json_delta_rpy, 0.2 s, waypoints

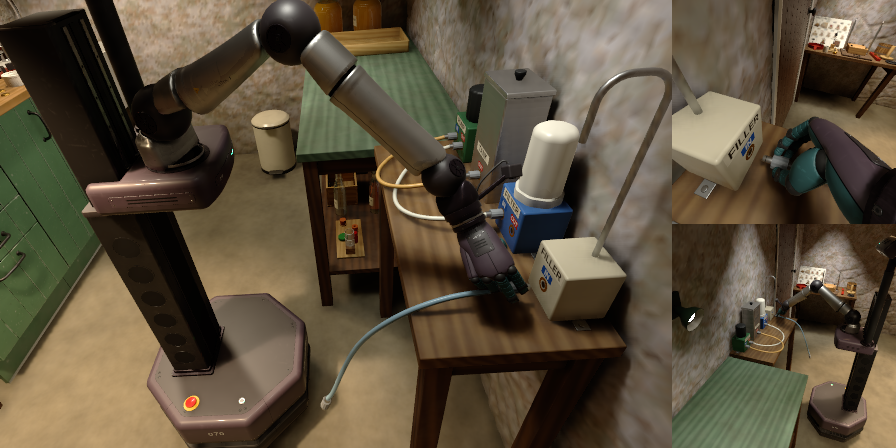R 723 -313 850, 50 0 -87, 1 -100 0, 14, tips 14 29 124, 24 57 125, 5 60 125, -10 43 56, -22 42 51. Base. Camera 434 -797 1402, -3 78 -62, 100 -2 -7

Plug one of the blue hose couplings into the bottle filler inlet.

{"arm": {"position": {"x": 0.1, "y": 0.0, "z": -0.1}, "grip": 0.00, "thumb": {"thumb_x": 4.6, "thumb_y": 31.3, "thumb_z": -13.2}, "index": {"index_x": -3.7, "index_y": -16.4, "index_z": -7.0}, "middle": {"middle_x": 0.1, "middle_y": -14.9, "middle_z": -8.0}, "ring": {"ring_x": -0.1, "ring_y": 0.2, "ring_z": -0.4}, "little": {"little_x": 0.7, "little_y": -0.8, "little_z": 0.8}}, "base": {"forward": -0.1, "left": 0.0, "turn_left": 0.0}}
